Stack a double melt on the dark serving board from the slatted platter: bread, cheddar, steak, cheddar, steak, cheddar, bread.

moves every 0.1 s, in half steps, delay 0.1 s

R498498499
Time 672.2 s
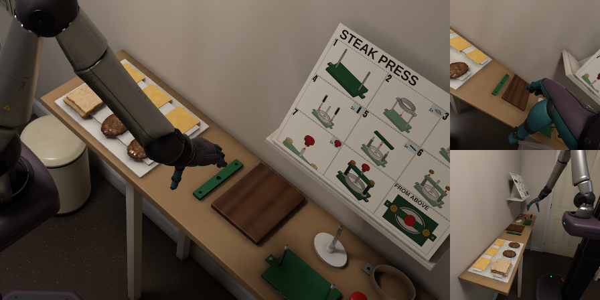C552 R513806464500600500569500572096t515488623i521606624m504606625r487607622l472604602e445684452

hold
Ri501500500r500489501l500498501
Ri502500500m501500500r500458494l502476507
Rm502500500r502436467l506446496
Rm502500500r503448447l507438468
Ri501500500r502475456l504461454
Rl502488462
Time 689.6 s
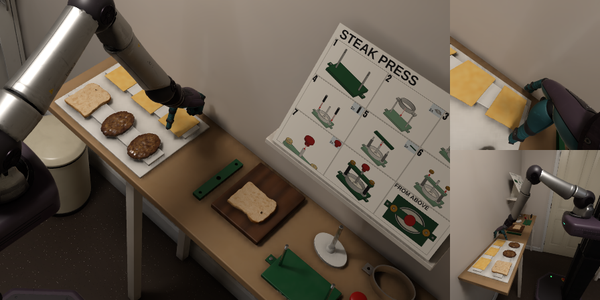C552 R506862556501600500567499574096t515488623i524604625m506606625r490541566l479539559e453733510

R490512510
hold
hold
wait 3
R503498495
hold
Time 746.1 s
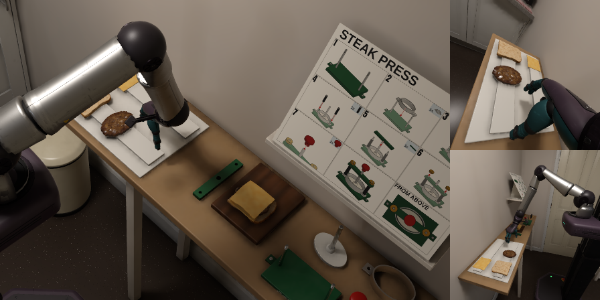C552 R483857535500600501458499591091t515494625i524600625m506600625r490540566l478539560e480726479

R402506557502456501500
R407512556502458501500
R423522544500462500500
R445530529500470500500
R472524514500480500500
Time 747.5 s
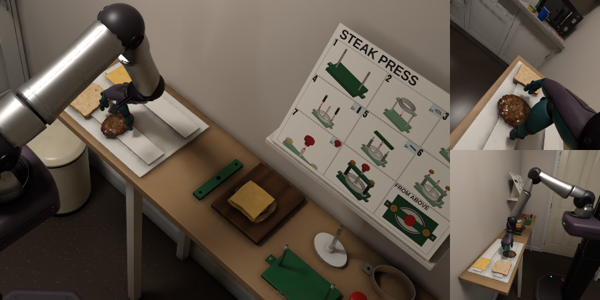C552 R459863550499600500425499566091t515494625i524600625m506600625r490540566l478539560e469733497

R502530497500496500500
R502540497500496500500
R501534498
R499522497
hold
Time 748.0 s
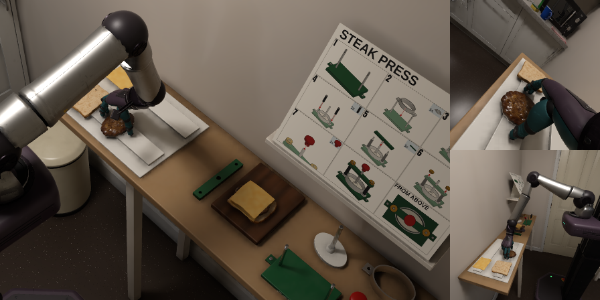C552 R459869550499600500424499565091t515494625i524600625m506600625r490540566l478539560e471738498

hold
Rt500505500i500494500m500494500
Rt500511500i500488500m500488500
Rt500511500i500489500m500488500
Rt500511500i500490500m500487501
Rt500504500i500495500m500495500
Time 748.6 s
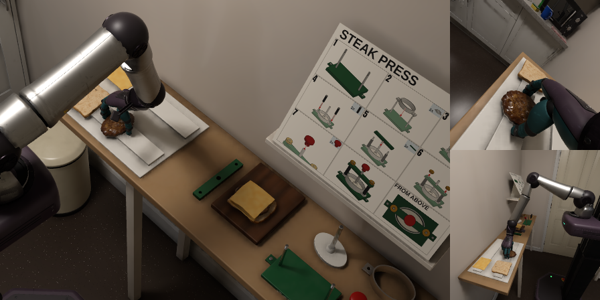C552 R459870550499600501424499565074t515501625i524590625m506591625r490540566l478539560e471739498

Rt500505500i500495500m500495500
Rt500505500
Rm500496500
hold
Rt500505500
hold
Rt500506500
Rt500504500m500498500r500500499l501500499
Rt500505500r500500498l501500498
R501500498r500500497l501500497
R501496498r500500497
R501492498m500497500l500501498
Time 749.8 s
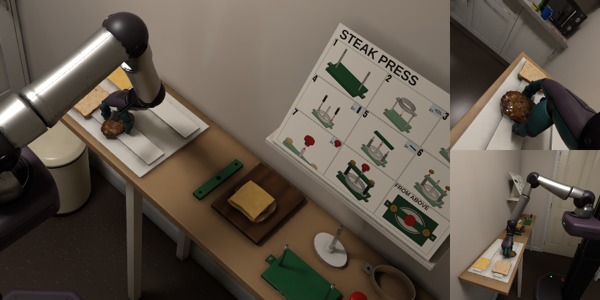C552 R459870550499600500424499565066t515505624i524585625m507586625r490540564l479539558e471739498

R501484498
R499476497r499501499
R499468497
R499460497i500497500
R501456498
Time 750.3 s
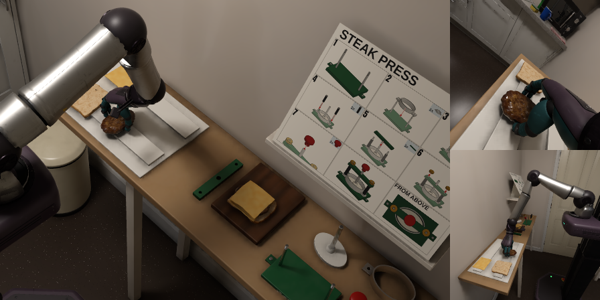C552 R460866550499600500424499565065t515506624i524585625m507586625r490541562l479540556e470736498

R499458497t500505500
R499472497
hold
R499496497
Rm500497500
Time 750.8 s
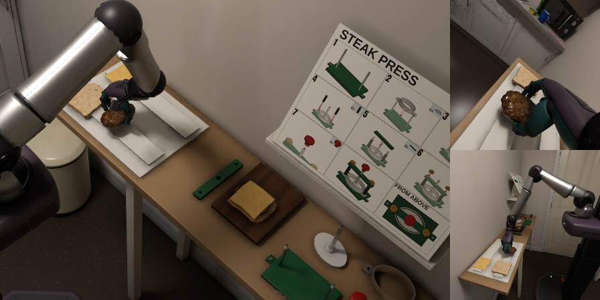C552 R460860550499600500424499565064t515506624i524584626m507585625r490541562l479540556e468730497

hold
R502496497
R517488486500508500500e514492483
R537478475500520500500
R565476458500532500500
R585482446502540501500
R600490436500546500500
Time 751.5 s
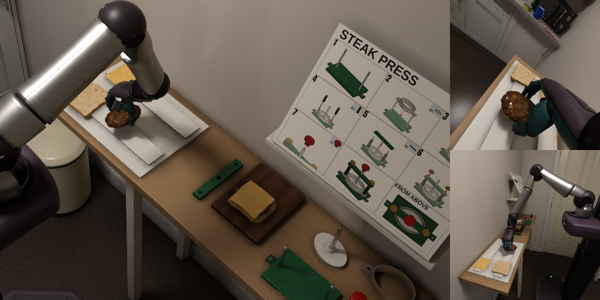C552 R467857546499600500433499574064t515506624i524584626m507585626r490541562l479540556e473726490

R603494434500548500500e548492431
R603494434500548500500
R601494433500548500500
R603494434500546500500
R603496434501546498500
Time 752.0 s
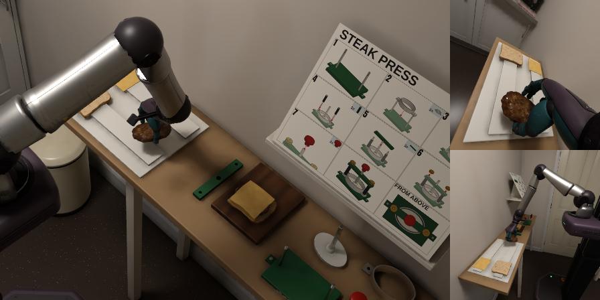C552 R487855533499600501460499592063t515506624i524584626m507585626r490541562l479540556e480724478

R602496436501546498500e529500440
R602496436501548498500e526502441
R602494436500548500500e523502446
R601494435500548500500e519504453
R602494436498548499500e516504459
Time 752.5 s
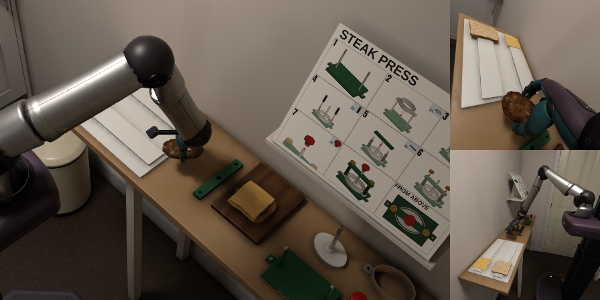C552 R511855517499600501498499600063t515506624i524584626m507585626r490541562l479540556e487724463

R601496435498548499500
R602494436500548500500
R601494435500548500500
R602494436501548498500
R601496437499546497500e512514479
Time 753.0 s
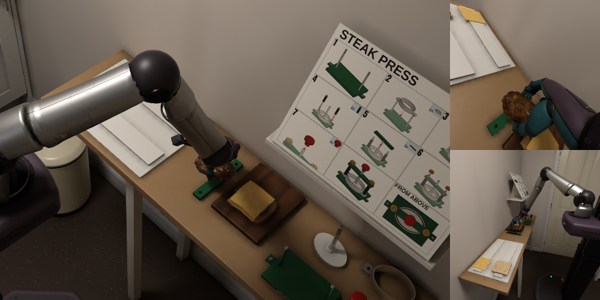C552 R534854503499600501534499594063t515506624i524584626m507585626r490541562l479540556e489726456

R601498437499546497500e512518482
R598500440500546500500e514524487
R578512450500540500500
R555520462500532500500
R528520479499520497500
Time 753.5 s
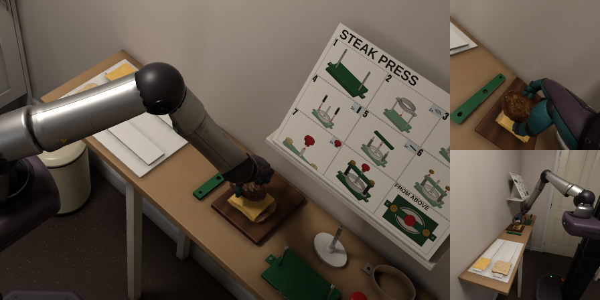C552 R553854491500600501561499579063t515506624i524584626m507585626r490541562l479540556e492730454

R512510491
hold
hold
hold
hold
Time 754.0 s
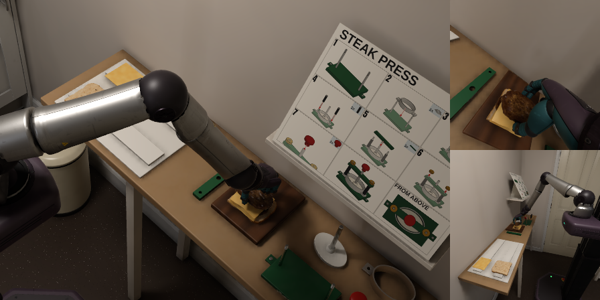C552 R557857488501600500568499574063t515506624i524584626m507585626r490541562l479540556e493733453

hold
hold
R495496502
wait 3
R498508499
R498516499
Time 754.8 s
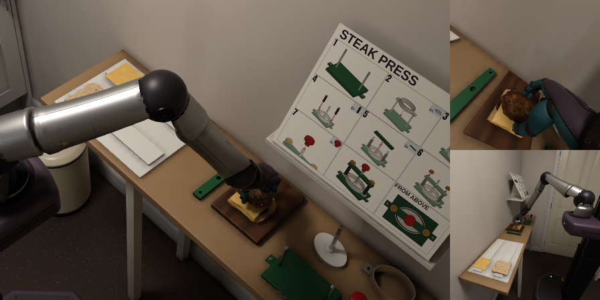C552 R557857489501600500568499574063t515506624i524584626m507585626r490541562l479540556e493732452

R498520499
R498518499
R498512499500500500500t500500501i499502501m500502500r500500501
Rt500493501i500510501m500510500r500500502l500500502
Rt500488500i500514500m500514500l500499503
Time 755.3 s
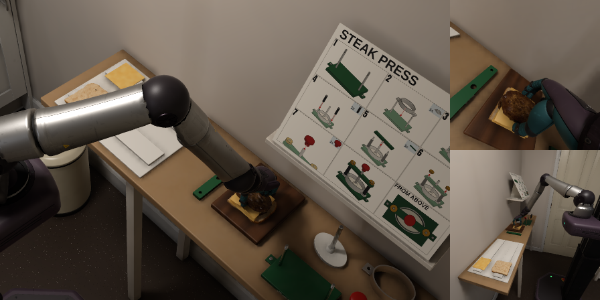C552 R557861489501600500568499574069t515504625i524588626m507588626r490541563l479540556e494736452

Rt500489500i500512499m500513500r500500502
Rr500500502
Rm500502500
Rr500499501
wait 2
R493474505t500495499i500506499m500506500
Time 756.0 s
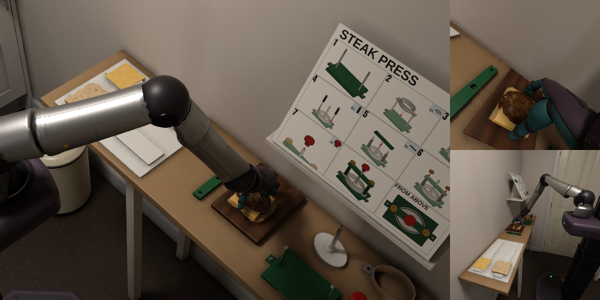C552 R557861489501600500568499574092t515493625i524600625m507600626r490540566l478539559e494736452

R483454514
R461448542
R434460569
R414480592
R406494599
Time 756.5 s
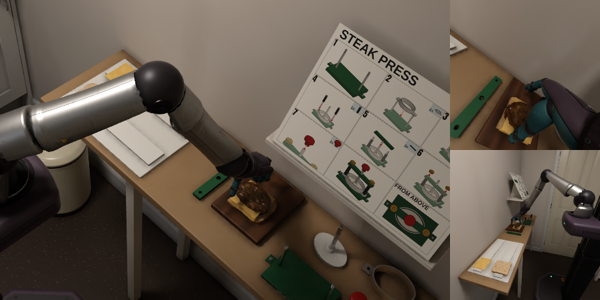C552 R550853497501600501568499574096t515488623i524605625m507606626r490540566l478539559e491728454

R403504600
R405506600
R408506600
R408506600
R409504598
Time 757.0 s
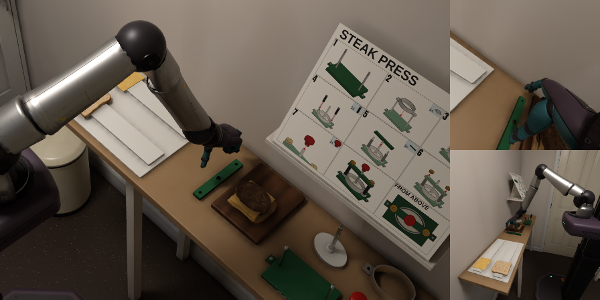C552 R530854519501600500568499574096t515488623i524605625m507606626r490540566l478539559e481724475

R406506599
R409506598
R408506600
R409506598
R406506599
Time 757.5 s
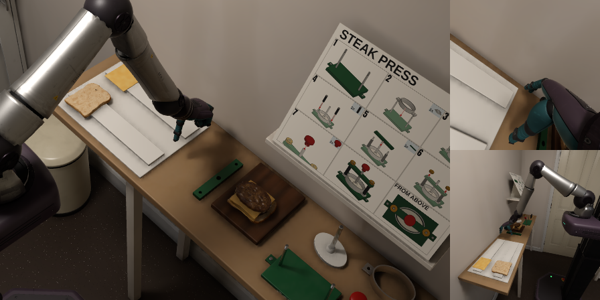C552 R509856544501600500568499574096t515488623i524605625m507606626r490540566l478539559e459725502

R406506599
R409506598
R409506598
R409506598
R409504598
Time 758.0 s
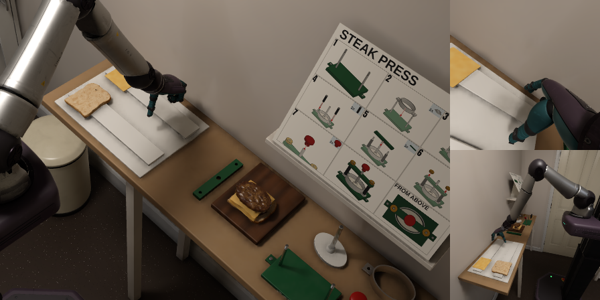C552 R491858564501600500568499574096t515488623i524605625m507606626r490540566l478539559e442729513

R409506598
R409504598
R409506598
R410508596
R413514591
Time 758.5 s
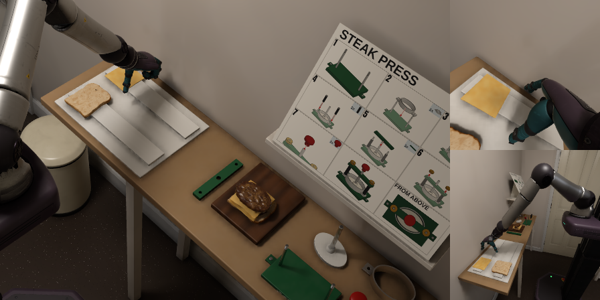C552 R469859588501600500568500574096t515488623i524605625m507606626r490540566l478539559e417739523

R431524571
R452530549
R476524523
R491512509502500501500
hold
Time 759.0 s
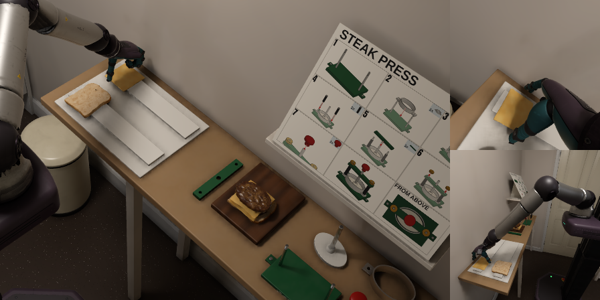C552 R459865599501600500568500574096t515488623i524605625m507606626r490540566l478539559e408750525

hold
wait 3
R503496495
hold
hold
R502498497
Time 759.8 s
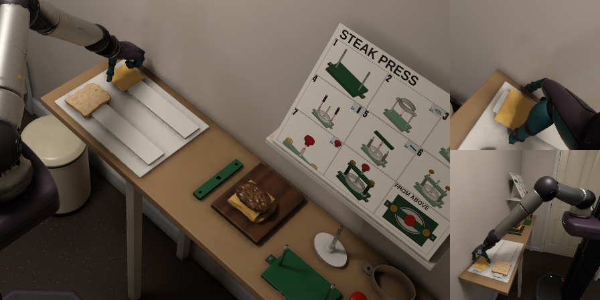C552 R460865599500600501568499574096t515488623i524605625m507606626r490540566l478539559e409749525

hold
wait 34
R499512497
R501528498
R501538498
R502536497
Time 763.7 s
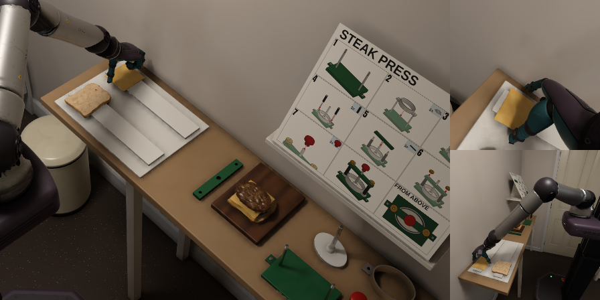C552 R460867599500600500568500574096t515488623i524605625m507606626r490540566l478539559e409751525

R500522496
hold
hold
Rt500510502i500494501m500494500
Rt500516502i500488501m500488500
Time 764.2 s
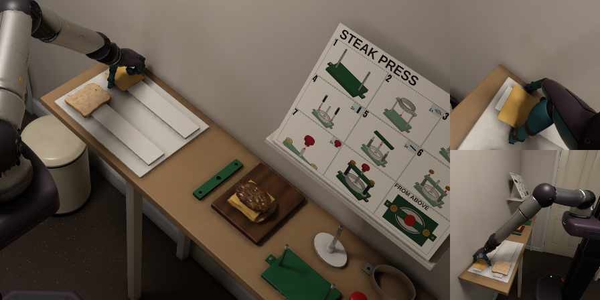C552 R460871599500600501568499574096t515488623i524605625m507606626r490540566l478539559e409755526

Rt500514501i500489500
Rt500504500m500490500
Rt500502499m500496499
Ri500497500m500496500
Rt500505500i500498500m500500499
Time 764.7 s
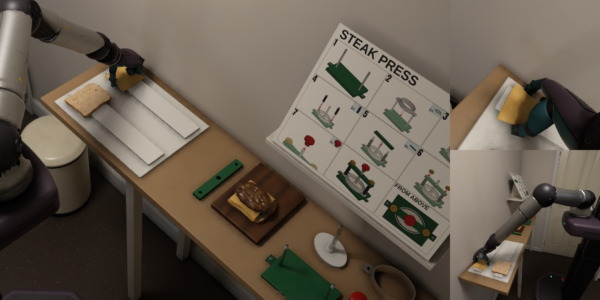C552 R460872599500600501568499574076t515502624i524593625m507592625r490540566l478539559e409755526

Rt500506500i500497500m500499500r500501498l501500498
Ri500497500m500499500
R501494498m500498500r500500497
R501490498t500503500i500497500m500498500r500500498l500501499
R501482498m500498500
R499476497
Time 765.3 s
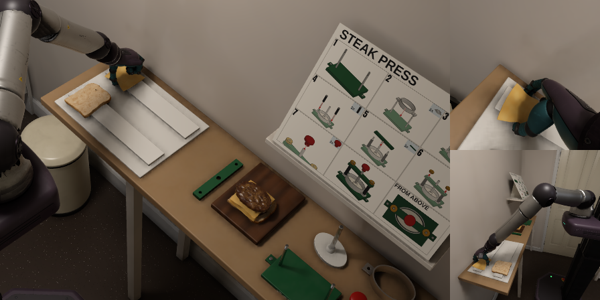C552 R460871599500600501568499574068t515507624i524588625m507591625r490540563l479540557e409755526

R499466497m500498500r500500501
R499460497i500499500l500499501
R501456498
R501460498i500499500r500500501
R499470497
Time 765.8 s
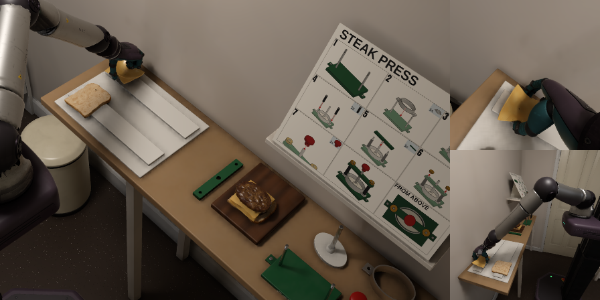C552 R460864599500600501568499574065t515508624i524587625m507589625r490540563l478539557e409749525

Rl501500501
R499494497i500499500m500499500
hold
Rt500501500
R502496497r500500501
R508488490
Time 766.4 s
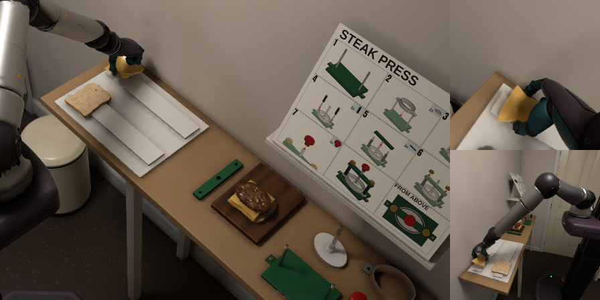C552 R460861599500600501568499574065t515508624i524586625m507589625r490540564l479539558e409746524

R516480479m500499500
R530478462t500502500
R547480444
R564486426i500499500
R578488413m500499500
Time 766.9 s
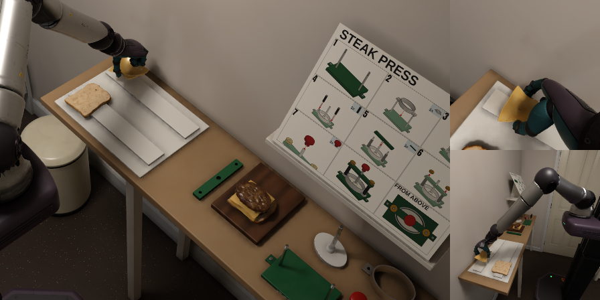C552 R464858594500600501568499574063t515509624i524586625m507588625r490540565l479539558e412741523

R584490403
R588490400
R589490398m500499500e587464471
R589490398e590468466
R586492399e593470460
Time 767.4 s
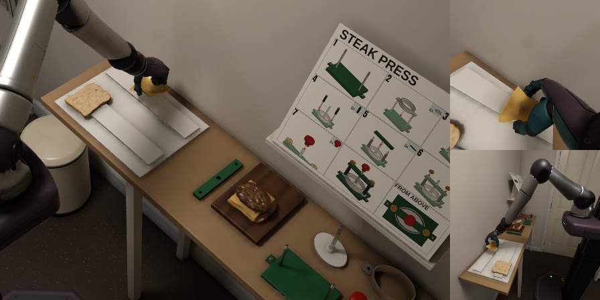C552 R482856574501600501568499574062t515509624i523585625m507588625r490540565l479539558e430731518

R589492398i500499500e600472453
R589490398e602476445
R589490398e601478437
R588490400m500499500e601480430
R588492400e600484423
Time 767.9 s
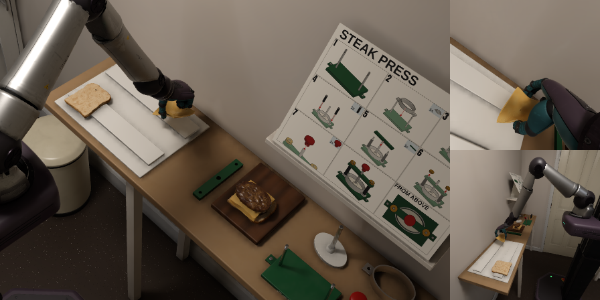C552 R501854552500600501568499574062t515509624i523585625m507588625r490540565l479539558e450725507

R589492398t500501500e598488415
R589490398t500494500i500505500m500502500r500500501l500500501e596490407
R589490398m500503500
R575492414
R546496446
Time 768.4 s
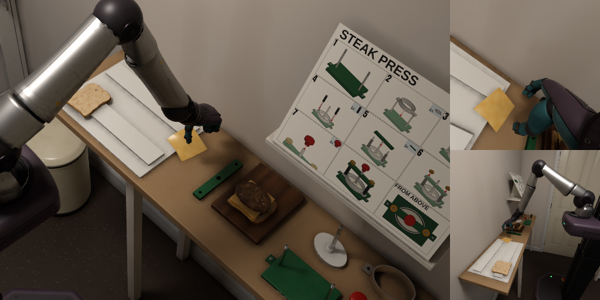C552 R520853530500600501568499574067t515506624i524588625m507588625r490540566l479539559e471722489

hold
hold
hold
R489502512500504500500t500510500i500491500m500492500
R478508527500510500500t500514500i500487500m500488500
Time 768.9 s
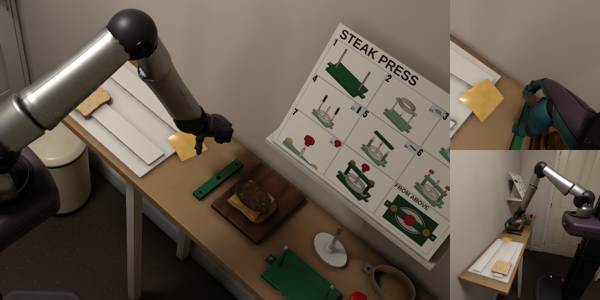C552 R526852524500600501568499574070t515504624i523589625m507590625r490540566l479539559e476722482

R461516549500516500500t500513500i500487500m500488500
R448520565500522500500t500511500i500488500m500488500
R438524578498526499500t500509500i500488500m500488500
R435526583498526499500t500509500i500489500m500488500
R441536577498520499500t500509500i500489500m500487500
